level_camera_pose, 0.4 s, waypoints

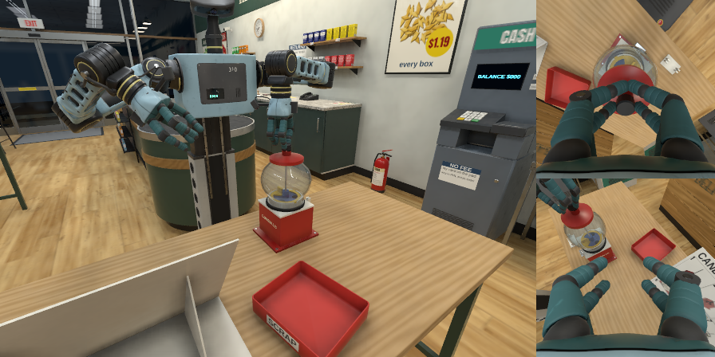R -179 133 579, 73 68 4, 5 0 -100, 46, tips 19 -31 131, 19 31 131, -19 31 131, -19 -31 131. L 35 200 760, 0 100 0, 35 0 94, 0, tips 19 9 127, 19 -3 125, -19 -20 131, -19 19 131. Base. Camera 519, 0 38 92, 100 1 0
R455533395573568504505500400046t500500500i500500500m500500500r500500500 L509550440500600500535500594000t500500500i500500500m500500500r500500500 B500500500

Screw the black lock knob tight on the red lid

R455533395572569503504500400045 L509550440500600500534500594034t500518504i500477506m500494500r500507500
